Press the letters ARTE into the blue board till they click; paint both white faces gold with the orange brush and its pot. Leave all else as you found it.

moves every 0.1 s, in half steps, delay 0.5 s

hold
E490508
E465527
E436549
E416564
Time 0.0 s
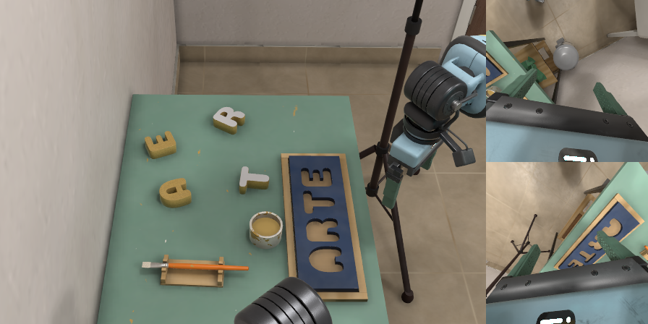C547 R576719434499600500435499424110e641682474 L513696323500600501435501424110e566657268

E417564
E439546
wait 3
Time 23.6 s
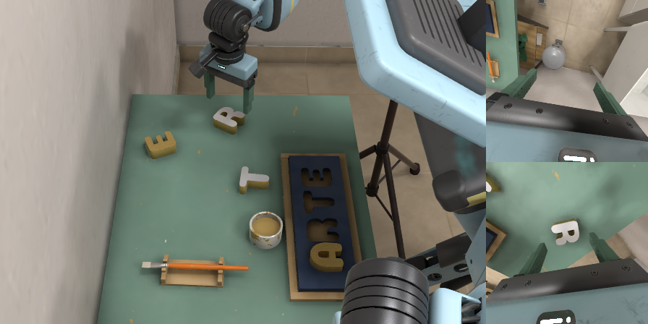C547 R496739508500600500414500552082e552689562 L532675314500600500503500400110e604645303

R500526500
R500514500
R500506500
hold
R500500500500500500474
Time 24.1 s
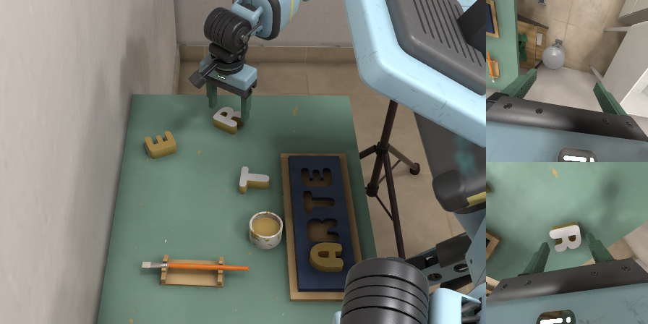C547 R496748508500600500415500552066e551692562 L532675314500600500503500400110e604645303

hold
hold
hold
hold
hold
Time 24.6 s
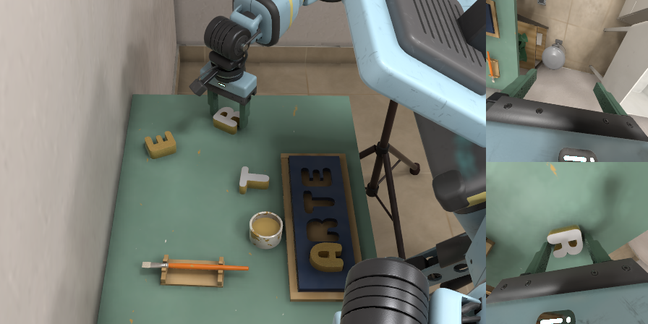C547 R496751508500600500415500552066e551693562 L532675314500600500503500400110e604645303

hold
R500502500500500500497
hold
hold
hold
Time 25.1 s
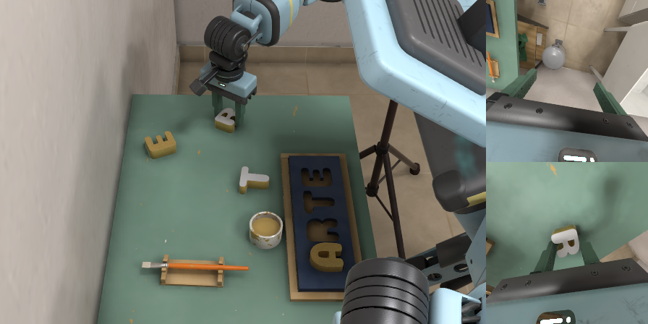C547 R496751508500600500415500552043e551693562 L532675314500600500503500400110e604645303

R500492500
R502482500
R504466492500498500500
R510456480500496500500
R521452462500492500500
R531458447500488500500
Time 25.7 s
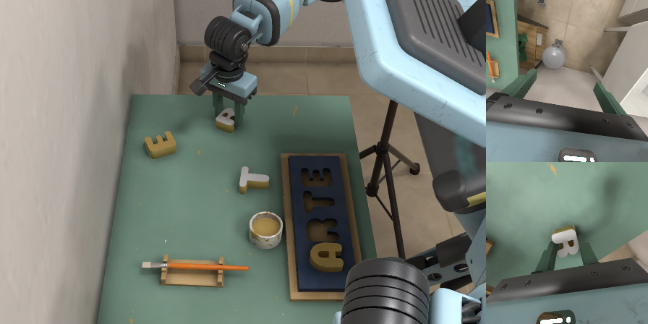C547 R496751508500600500415500552040e551693562 L532675314500600500503500400110e604645303

R540470431498486500500e478482479
R546484419498484500500e473484473
R550492415500482500500
R552498413500480500500
R552500413500480500500
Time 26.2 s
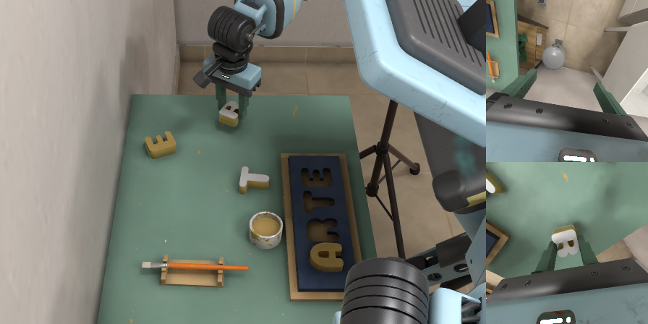C547 R500740502500600501412500548040e550689560 L532675314500600500503500400110e604645303

R550500413498482500500
R550500415498482498500e459492443
R552500413500480498500
R552498413500480500500
R552500413498482500500
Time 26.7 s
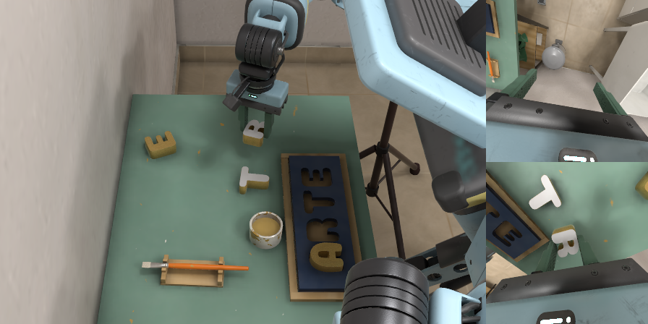C547 R512737482500600500406499534040e542687553 L532675314500600500503500400110e604645303

R552502415498482500500
R550506417500482500500e470492413
R546512423500484500500
R540518433498488500500
R529522451498492500500
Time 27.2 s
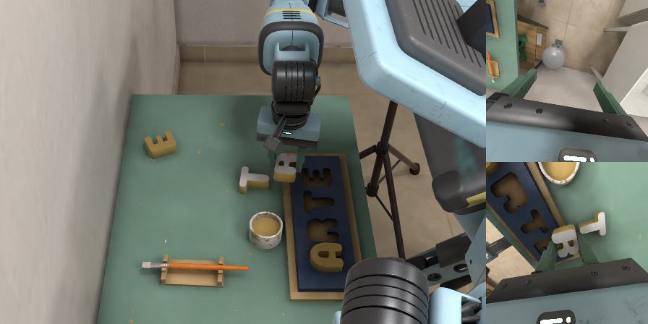C547 R526737458500600501401500517040e531685535 L532675314500600500503500400110e604645303

R517520470
R508514486500498500500
R502508496
R500504500
hold
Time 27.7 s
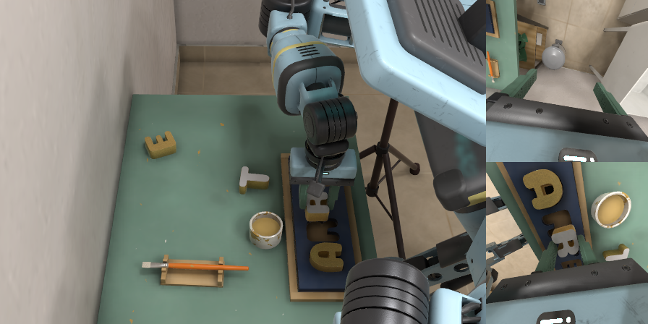C547 R540741436500600500400500501040e523686510 L532676314500600500503500400110e604644303

hold
R500502500
R500502500500502500500
R500504500
R500508500500504500500
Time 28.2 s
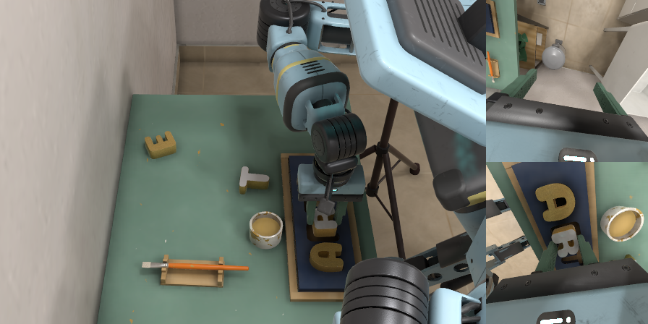C547 R542743433500600500400500499040e522687507 L532675314500600500503500400110e604644303

R502510500
R502510500500504500500
R500512500
R500514502
R500512502
R500510500
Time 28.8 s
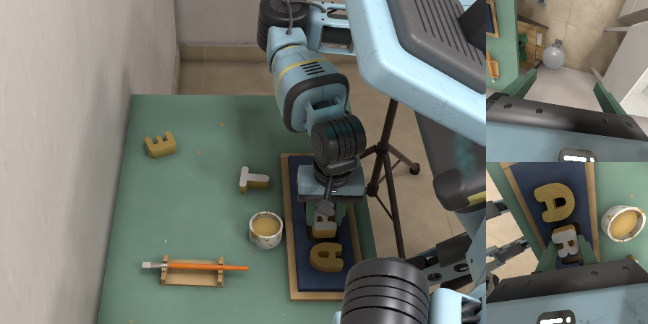C547 R542744433500600500400500501040e522688507 L532675314500600500503500400110e604644303

R500506500
R500504500500500498525
hold
hold
hold
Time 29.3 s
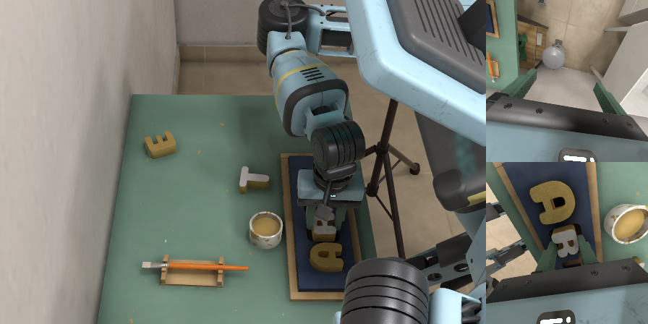C547 R542748433500600500400500503040e522690507 L532675314500600500503500400110e604644303

hold
hold
R500494500
R500488500
R500482498
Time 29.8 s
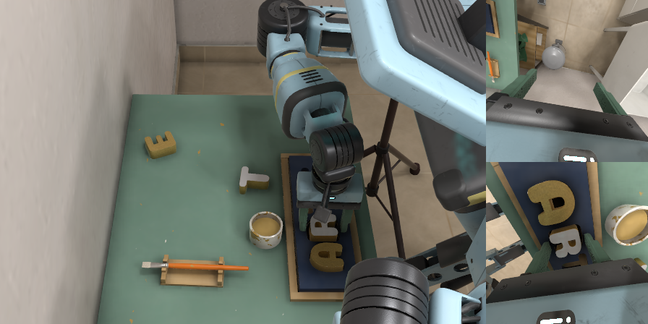C547 R542749433500600500400500503065e522691508 L532675314500600500503500400110e604644303

R500480498
R500482496
R498486496
hold
R500500498500500500477
hold
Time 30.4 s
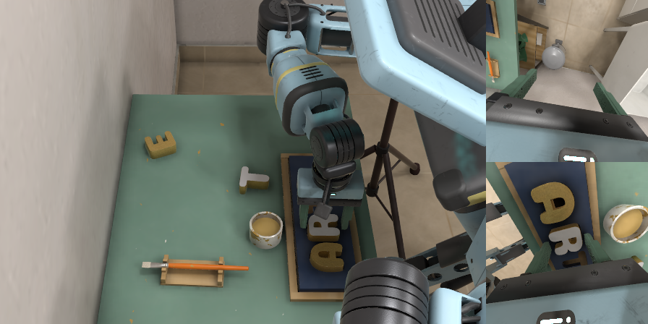C547 R542746433500600500400500503065e522689507 L532675314500600500503500400110e604644303

R500504498500500500460
R500508500500500500472
R500512500500500500476
R500514500
R502512500
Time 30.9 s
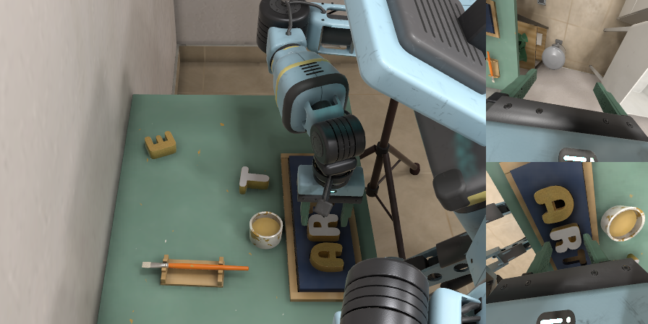C547 R542744432500600500400500503054e522688507 L532675314500600500503500400110e604644303

R500510500
hold
R500510500500500500500
hold
hold
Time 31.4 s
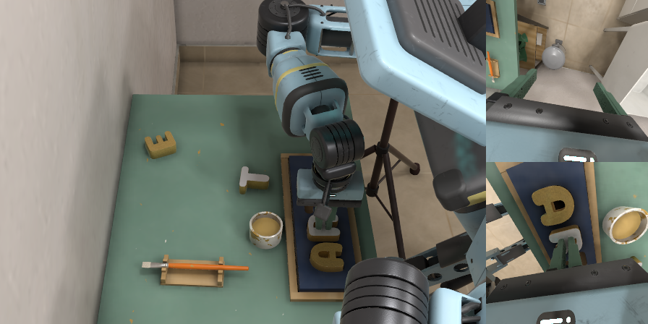C547 R542746432500600500400500503007e522689507 L532675314500600500503500400110e604644303

R500502502500498500500
R496494504500494500500
R488480512500482498500
R480468520500472498505
R471468529500460500500
R465474537500450500512
R461482539500444500500
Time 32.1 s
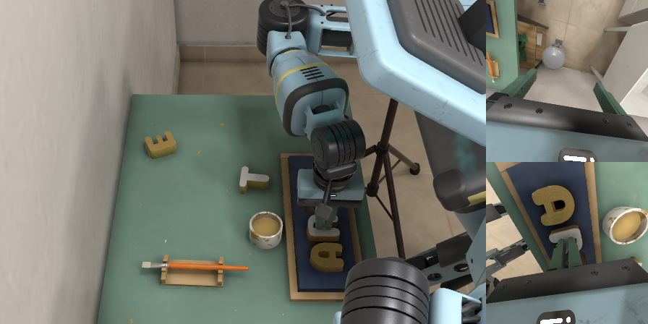C547 R542746432500600500400500502007e522689507 L532676314500600500503500400110e604644303

R461490539500442500511
R461496539500442500500e511498542
R461500539500444500511
R461500539500444500500
R459500539500442500508
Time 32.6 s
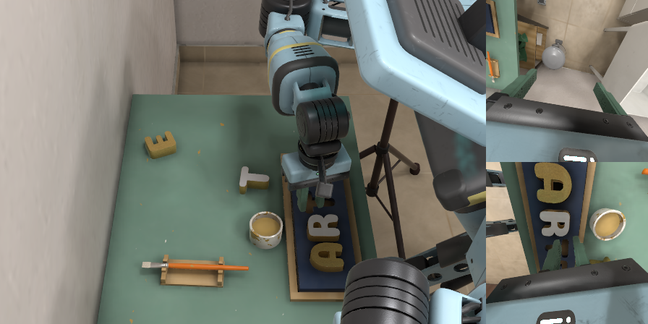C547 R535739439500600500406500467024e523687515 L532675314500600500503500400110e604644303

R459500541500442500500
R459500543500442500500
R459502543500446500500
R461506539500452500500
R467508531500462500500
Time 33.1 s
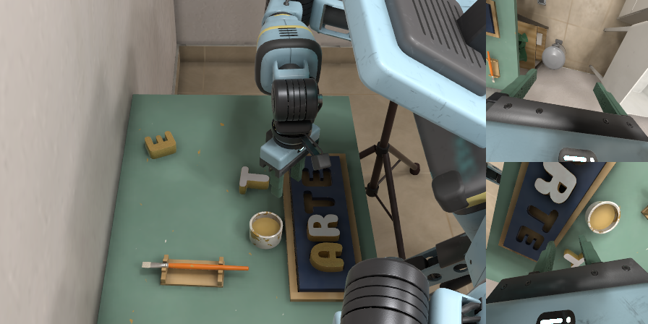C547 R524738450500600500436500423052e527687526 L532675314500600500503500400110e604645303

R477508523502474500500
R488508512502486500500
R496506504
hold
R500502500
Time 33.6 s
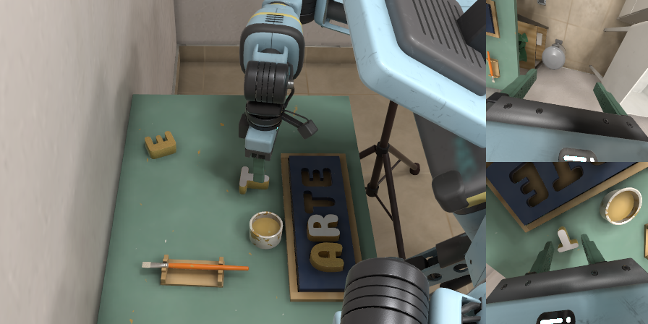C547 R512739462500600499484499401054e531690537 L532675314500600500503500400110e604645303

hold
hold
hold
R500506500
R500514500
R500526500500502500500e500506500
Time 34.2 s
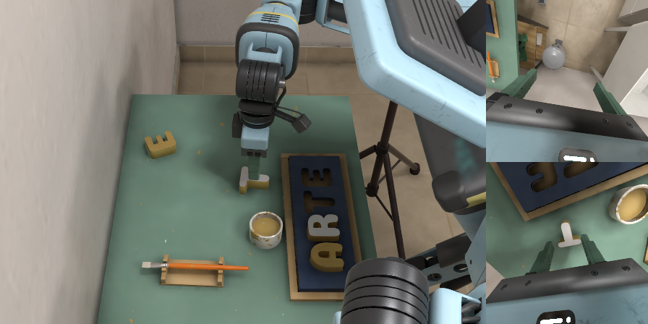C547 R510740464500600500490500401054e532691538 L532675314500600500503500400110e604645303

R500534500500502500480
R500536500
R500534500500502500477
R500526500
R500516500
hold
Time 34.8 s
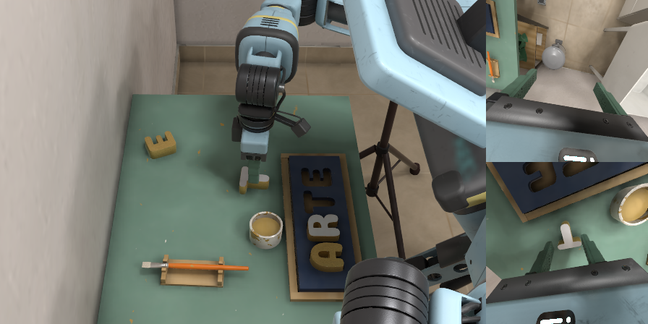C547 R510743464500600500489500401054e532692538 L532676314500600500503500400110e604645303

hold
R500500500500500500485
hold
hold
hold
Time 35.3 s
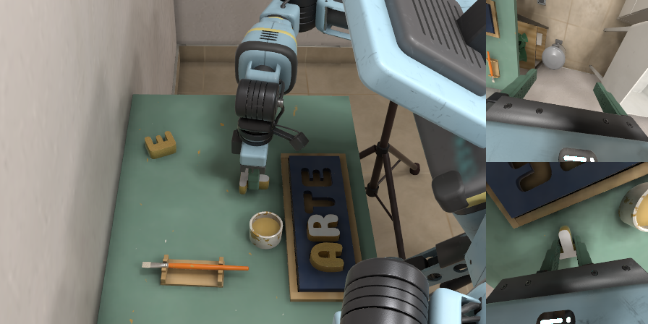C547 R510751463500600500488500401028e532696538 L532675314500600500503500400110e604645303

R500500500500500500495
hold
hold
hold
R500492500
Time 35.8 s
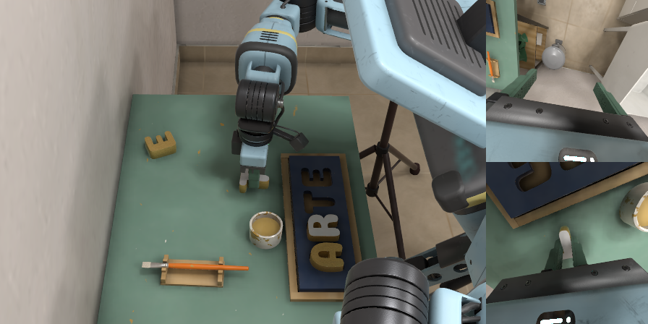C547 R510751464500600500488500401017e532696538 L532675314500600500503500400110e604645303

R500482500500498500496
R508468496500498500509
R516458492500498500490
R530454485500496500500
R544456481500494500500
R530474487
R510494494500500498504
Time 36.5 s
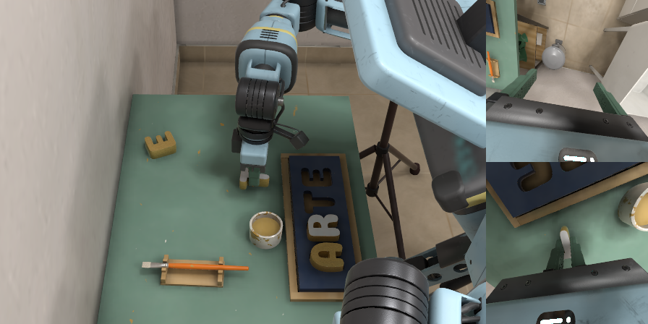C547 R510749464500600500489500401013e532695538 L532675314500600500503500400110e604645303

hold
R500500500
hold
R500500500
hold
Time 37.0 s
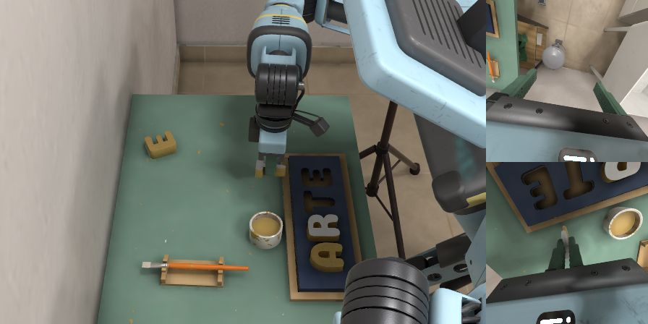C547 R518739460499600500492500400009e531690536 L532675314500600500503500400110e604645303

hold
hold
hold
hold
R500500506500498498500
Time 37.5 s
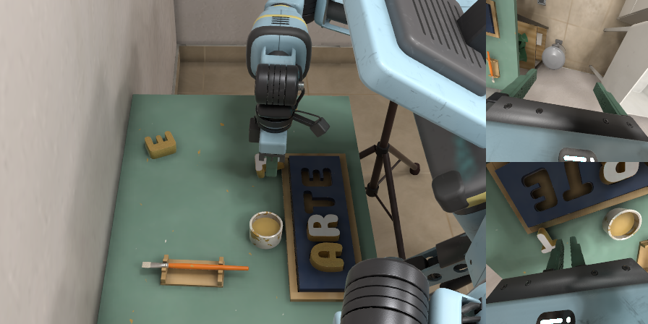C547 R518739460500600500492500400014e531690536 L532675314500600500503500400110e604645303

R500500516500496494500
R497500528498492490500
R497498540496490486515
R499500548496488484500
R499502550498486482529
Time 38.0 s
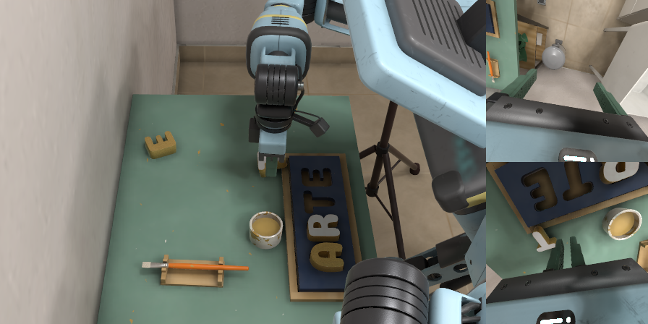C547 R518739460501600500492500400014e531690536 L532675314500600500503500400110e604645303

R499502542498488484500
R499504530498492490511
R500506518500496494500
hold
R500502500
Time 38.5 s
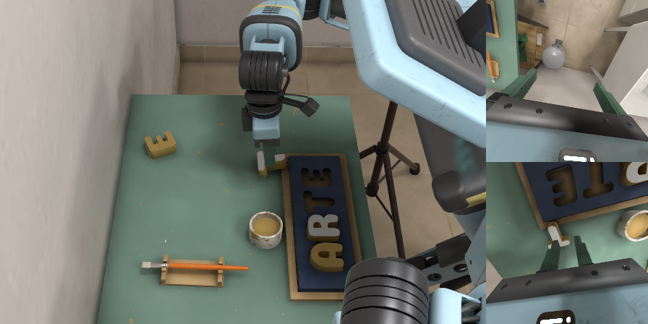C547 R517739470512599499501499400036e535692543 L532675314500600500503500400110e604645303

hold
R500500500
hold
hold
R500506498
